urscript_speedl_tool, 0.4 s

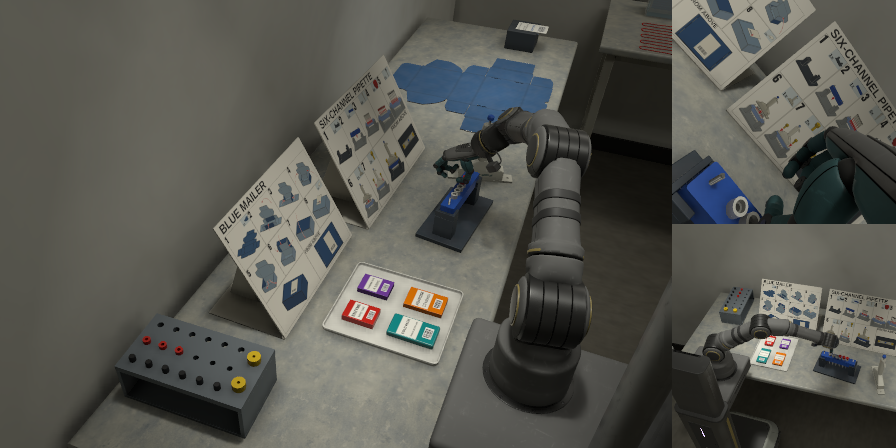R 287 851 1221, -2 100 9, -89 -6 46, 12, tips 15 22 90, 14 56 91, 5 37 62. Base. Camera 991, 1 63 78, 100 -2 0

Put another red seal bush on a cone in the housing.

speedl(in_tool([0.220, 0.077, -0.018, 0.01, 0.03, -0.22]), a=5)
rq_move(217)
set_thumb([0.000, 0.000, 0.000])
set_index([0.000, 0.000, 0.000])
set_middle([0.000, 0.000, 0.000])
set_base([0.000, 0.000, 0.000])
